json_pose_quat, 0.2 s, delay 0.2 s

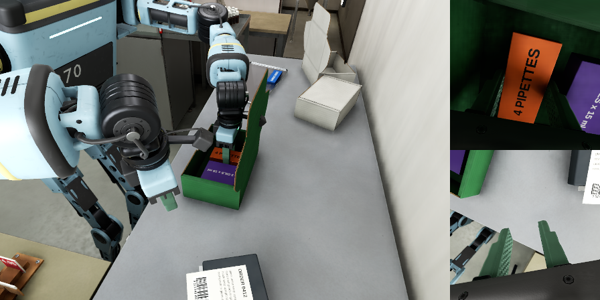R 532 -265 201, 0 19 -98, 71 -69 -14, 34. L 525 62 27, 0 0 -100, 11 -99 0, 49. Base. Camera 756 -536 600, -29 70 -65, 92 39 1
{"right": {"position": [0.532, -0.265, 0.201], "rotation": [0.090, -0.919, -0.383, -0.037], "gripper": 0.034}, "left": {"position": [0.525, 0.062, 0.027], "rotation": [0.001, 0.999, 0.054, 0.001], "gripper": 0.049}, "base": [0.000, 0.000, 0.000]}

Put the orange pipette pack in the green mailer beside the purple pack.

{"right": {"position": [0.532, -0.265, 0.202], "rotation": [0.090, -0.919, -0.383, -0.038]}, "left": {"position": [0.526, 0.062, 0.014], "rotation": [0.002, 0.999, 0.054, 0.002], "gripper": 0.047}}
